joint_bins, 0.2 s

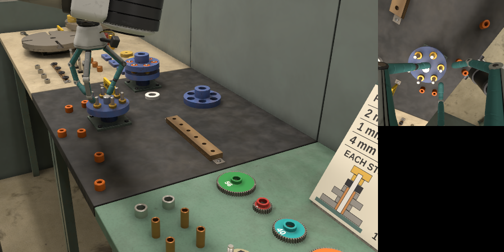R joints 79 30 -96 131 74 -88 -79, 391 -4 85, 1 0 -100, -100 -1 -1, 60, tips 0 -36 183, 32 18 183, -32 18 183. Torso joints 436. Base. Camera 100 -1052 524, 43 79 -44, 88 -48 1

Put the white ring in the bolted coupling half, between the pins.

131 128 131 129 133 126 128 87 128 128 128 128 128 128 128 128 128 128 128 128 128
